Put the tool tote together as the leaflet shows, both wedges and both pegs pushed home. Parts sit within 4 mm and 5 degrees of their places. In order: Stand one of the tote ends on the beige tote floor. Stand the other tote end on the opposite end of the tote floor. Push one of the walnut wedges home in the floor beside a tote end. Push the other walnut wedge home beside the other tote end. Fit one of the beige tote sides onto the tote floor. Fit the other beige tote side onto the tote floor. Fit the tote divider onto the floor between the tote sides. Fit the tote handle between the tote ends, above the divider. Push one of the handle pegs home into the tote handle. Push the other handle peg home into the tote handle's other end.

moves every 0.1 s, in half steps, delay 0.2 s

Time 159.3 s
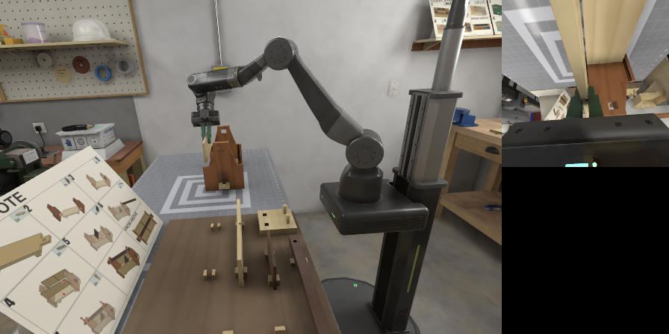C522 R452572497504578437600500506009e526494489

R502498497
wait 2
R502498497
R502496494
R502496494
hold
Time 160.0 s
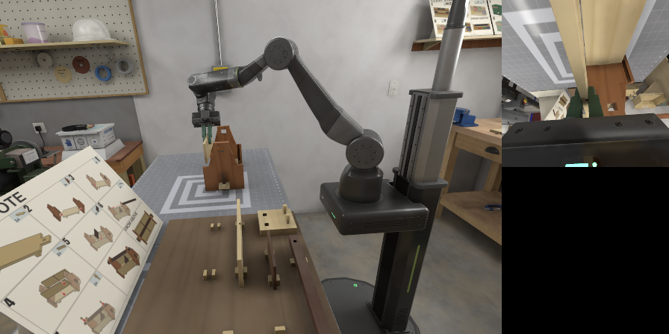C522 R452572496504578437600499506009e526494489

hold
R504504498
R504508498
R503508499
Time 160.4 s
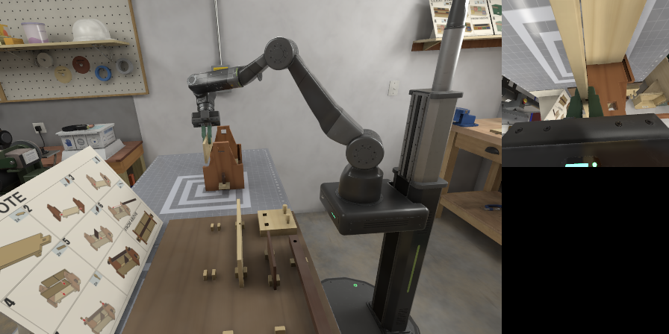C522 R452572496504578437600499506009e526494489

R503506499
R502504501
R502500501502500501500
R502500501
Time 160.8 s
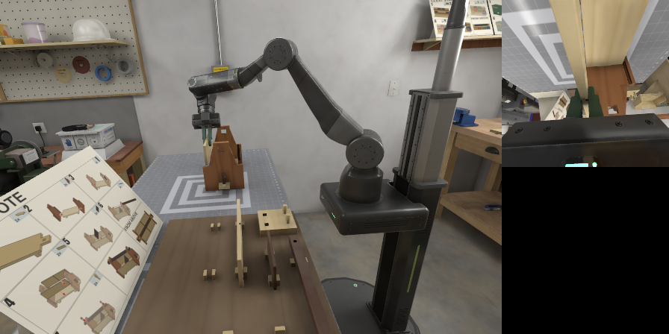C522 R452574496504578437600500506009e526494489

R504502498503500499500
R502506497503500499500
R502506497
R502502497502500501500
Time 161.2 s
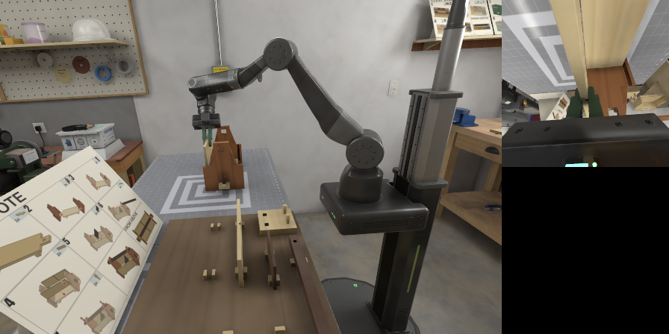C522 R452575496504579438600499506009e526494489

hold
hold
hold
R503514499
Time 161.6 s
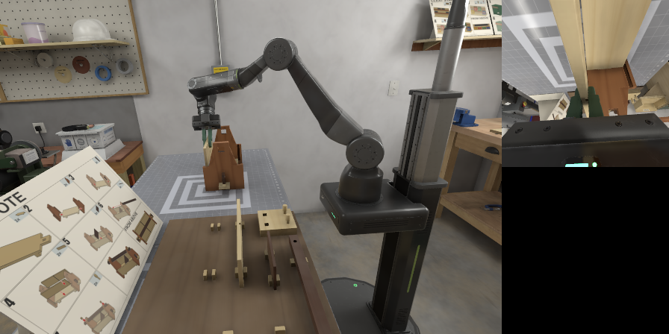C522 R452576496504579439600500506009e526494489

R503530499
R504548498
R502556497
R502558497
R503552499
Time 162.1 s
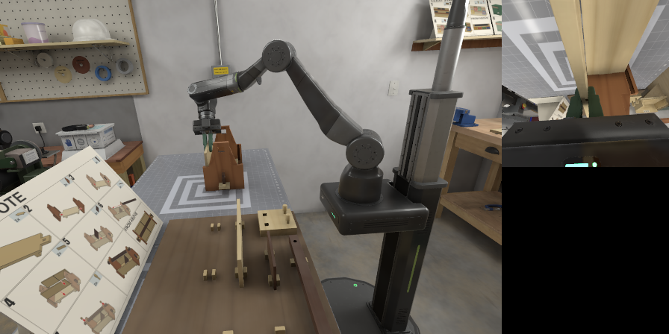C522 R452584496504579439600500506009e523497490

R503536499
R503522499
hold
hold
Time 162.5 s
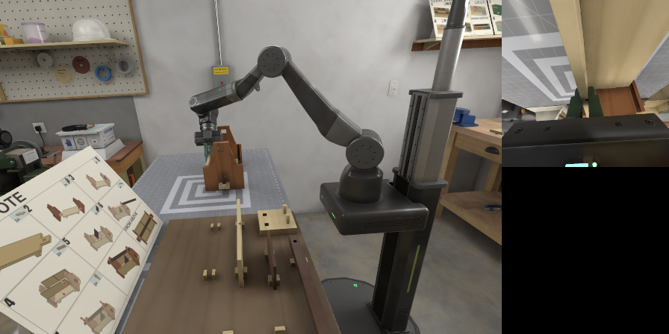C522 R452594496504579439600500506009e520500491

R502500497500500500520
hold
hold
hold
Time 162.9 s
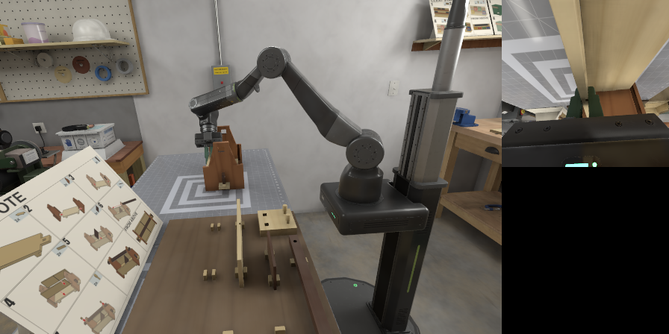C522 R452594496504579439600500506010e520500491

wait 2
R503476499
R504452498
R510422495
R521402490
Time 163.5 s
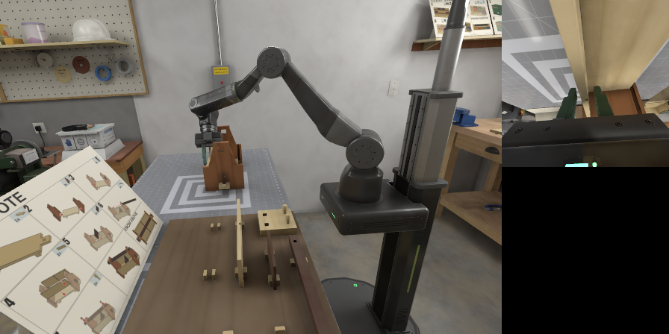C522 R452593496504579439600500506029e521500491

R538396482
R553402473
R560408463
R559416453
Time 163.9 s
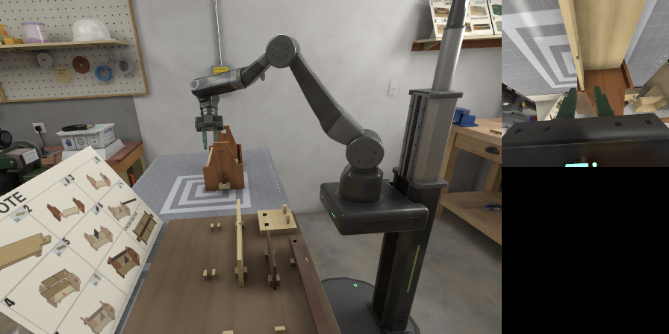C522 R458572494503579439600500506029e533487486

R553442429
R545468408
R538488394
R535498391
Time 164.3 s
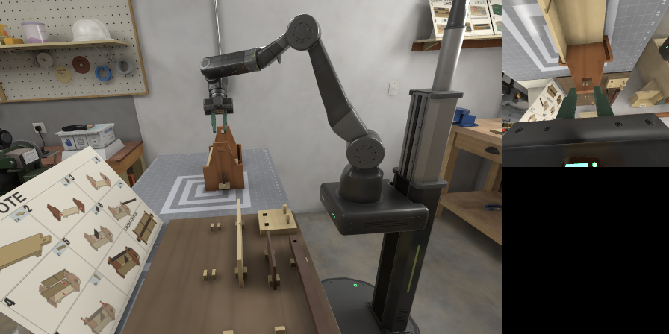C522 R468558484503579439600500505029e545479479

R533504390
R531508389
R526516390
R522524393
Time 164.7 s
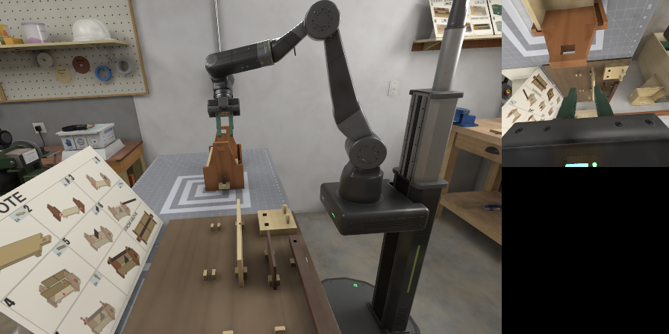C522 R476557458504579439600500506029e557472467

R519532393
R516536394
R515538395
R515538395
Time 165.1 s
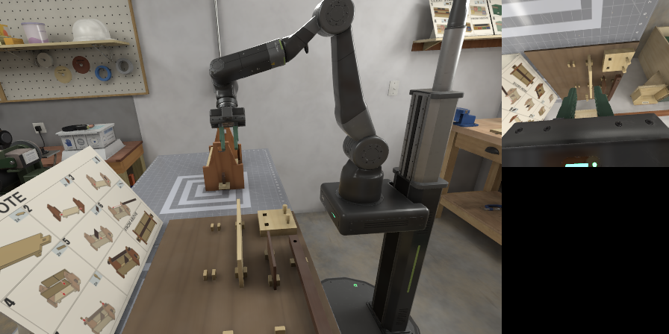C522 R480562437504579439600500506029e560471462

R515538395
R514540394
R514540397
R514540397499502502497
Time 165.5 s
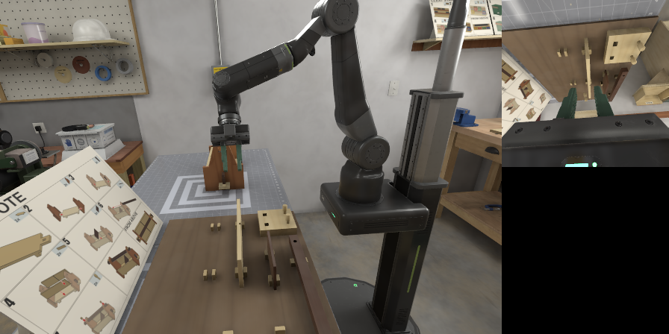C522 R483572412504579439600500506029e558472453

R514538397
R513536399
R511530421
R507520445
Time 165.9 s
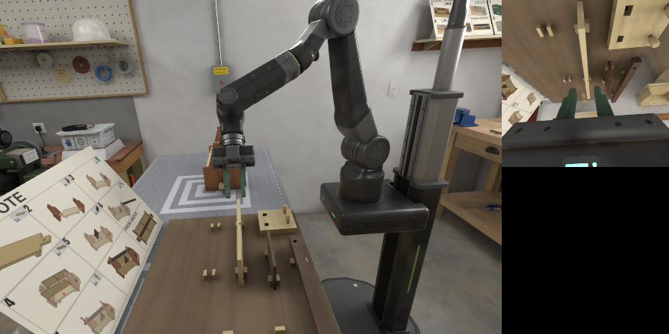C522 R486581389503579439600500505029e554475443

R505508474
R502502494
hold
hold
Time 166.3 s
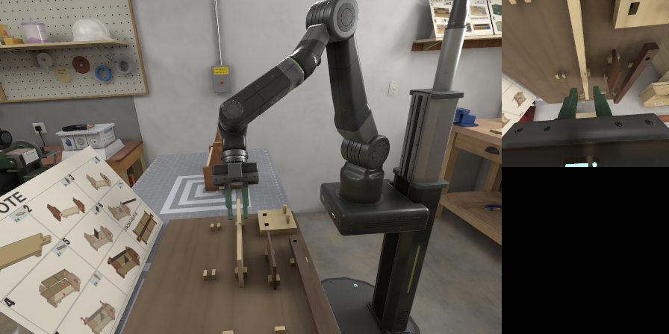C522 R487585379503579439600500505026e553477439

hold
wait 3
R501498506
hold
R502498504
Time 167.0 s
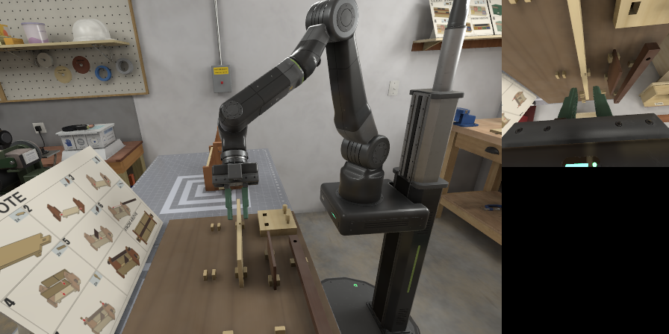C522 R487585379503579439600500505026e552477439

hold
hold
R502512497
R503526492
R503542485
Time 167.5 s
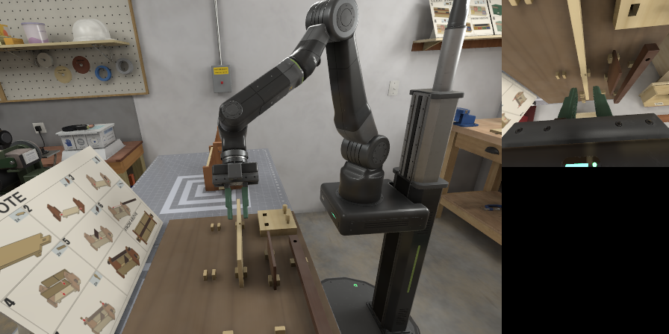C522 R487585379503579439600500505026e552477439

R502548482
R501542487
R502528494
R502514501
